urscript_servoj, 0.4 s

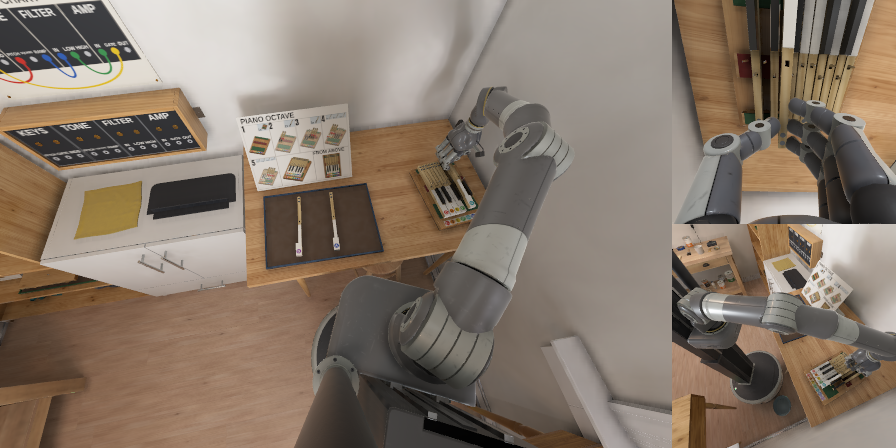R joints 20 73 25 49 -42 73 -143, 788 -106 104, 0 8 -100, -51 86 7, 7, tips 0 -17 175, 30 14 178, 0 14 178, -30 14 178. Torso joints 910. Base. Camera 0 172 918, 42 11 -90, 25 -97 0
servoj([0.3559, 1.2796, 0.4382, 0.8571, -0.7365, 1.2737, -2.4901])
rq_move(243)
set_thumb([0.000, -0.017, 0.175])
set_index([0.030, 0.014, 0.178])
set_middle([0.000, 0.014, 0.178])
set_ring([-0.030, 0.014, 0.178])
set_torso([0.910])
set_base([0.000, 0.000, 0.0000])

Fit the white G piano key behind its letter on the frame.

servoj([0.3560, 1.2774, 0.4371, 0.8664, -0.7365, 1.2622, -2.4806])
rq_move(255)
set_thumb([0.000, -0.005, 0.171])
set_index([0.030, 0.008, 0.176])
set_middle([0.000, 0.008, 0.176])
set_ring([-0.030, 0.008, 0.176])
set_base([0.000, 0.000, -0.0005])
